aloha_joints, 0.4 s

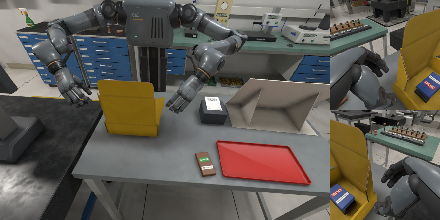R joints 30 72 -30 111 92 -49 25, 580 -196 192, -16 51 -85, 95 31 1, 44, tips 17 18 123, 26 78 124, 6 78 124, -16 80 121. L joints 31 69 -32 115 84 -48 34, 574 163 191, -15 -51 -85, -96 29 0, 48, tips 17 -15 123, 26 -79 124, 6 -80 124, -16 -81 121. Torso joints 716. Base. Camera 1075 154 584, -75 -3 -66, -7 100 3
[0.533, 1.206, -0.556, 2.003, 1.459, -0.842, 0.600, 0.50, 0.017, -0.015, 0.123, 0.026, -0.079, 0.124, 0.006, -0.080, 0.124, -0.016, -0.081, 0.121, 0.520, 1.249, -0.519, 1.937, 1.605, -0.849, 0.443, 0.46, 0.017, 0.018, 0.123, 0.026, 0.078, 0.124, 0.006, 0.078, 0.124, -0.016, 0.080, 0.121, 0.716, 0.000, 0.000, 0.000]

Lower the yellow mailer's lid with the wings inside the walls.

[0.729, 1.043, -0.602, 1.752, 1.637, -1.029, 0.251, 0.52, 0.017, -0.014, 0.123, 0.026, -0.080, 0.124, 0.006, -0.080, 0.124, -0.016, -0.081, 0.121, 0.721, 1.070, -0.569, 1.685, 1.725, -1.068, 0.129, 0.52, 0.017, 0.014, 0.124, 0.027, 0.080, 0.125, 0.006, 0.080, 0.125, -0.016, 0.080, 0.121, 0.716, 0.000, 0.000, 0.000]
